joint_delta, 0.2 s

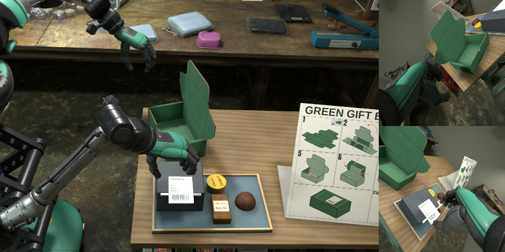R joints 54 46 -18 104 60 -84 3, 579 -255 992, 9 4 -99, 90 42 10, 50, tips 15 14 125, 21 79 125, 4 79 125, -13 80 122, -27 82 109. L joints 67 78 -49 134 62 -66 42, 475 215 971, 13 -3 -99, -96 25 -13, 40, tips 15 -19 124, 21 -74 125, 4 -74 125, -12 -74 121, -28 -76 109. Torso joints 204. Base. Camera 562 -880 1639, 6 77 -64, 100 -3 6

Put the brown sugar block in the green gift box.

R502498498499498499501501t500500500i500500500m500500500r500500500l500500500 L499501500498501502498501t500500500i500500500m499500500r500501500l500501500 B509442550
